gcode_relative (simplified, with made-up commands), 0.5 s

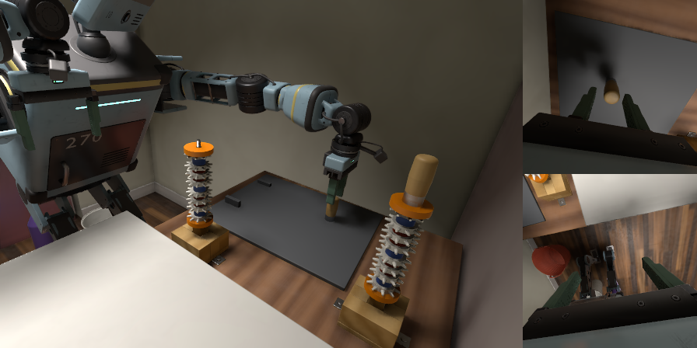R 291 -164 1007, 0 0 -100, 0 -100 0, 110. L 717 273 845, 0 -1 -100, -4 -100 1, 48. Base. Camera 903 -399 1208, -48 76 -43, 83 56 7

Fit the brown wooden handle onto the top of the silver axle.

T2 G91 G1 X0.8 Y-0.7 Z-22.3
